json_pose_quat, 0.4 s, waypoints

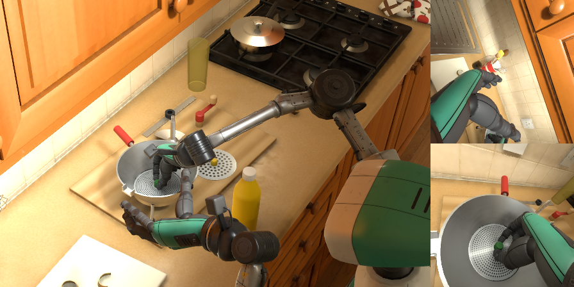R 623 -249 66, 21 14 -97, 55 -83 0, 6, tips 15 32 124, 16 62 125, 7 45 63, -11 43 56, -22 42 51. L 511 105 415, 56 -83 -5, -74 -53 41, 96, tips 15 12 123, 21 -106 124, 4 -106 125, -13 -107 122, -28 -104 102. Base. Camera 240 917 1307, 15 -72 -67, -97 -25 5
{"right": {"position": [0.623, -0.249, 0.066], "rotation": [0.037, -0.950, -0.285, -0.123], "gripper": 0.006, "thumb": [0.015, 0.032, 0.124], "index": [0.016, 0.062, 0.125], "middle": [0.007, 0.045, 0.063], "ring": [-0.011, 0.043, 0.056], "little": [-0.022, 0.042, 0.051]}, "left": {"position": [0.511, 0.105, 0.415], "rotation": [0.442, 0.697, -0.198, 0.529], "gripper": 0.096, "thumb": [0.015, 0.012, 0.123], "index": [0.021, -0.106, 0.124], "middle": [0.004, -0.106, 0.125], "ring": [-0.013, -0.107, 0.122], "little": [-0.028, -0.104, 0.102]}, "base": [0.000, 0.000, 0.000]}

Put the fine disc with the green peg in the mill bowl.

{"right": {"position": [0.623, -0.255, 0.128], "rotation": [0.040, -0.952, -0.279, -0.121], "gripper": 0.013, "thumb": [0.015, 0.026, 0.124], "index": [0.016, 0.067, 0.125], "middle": [0.007, 0.044, 0.066], "ring": [-0.011, 0.043, 0.058], "little": [-0.022, 0.041, 0.053]}, "left": {"position": [0.510, 0.105, 0.415]}, "base": [0.000, 0.000, 0.001]}
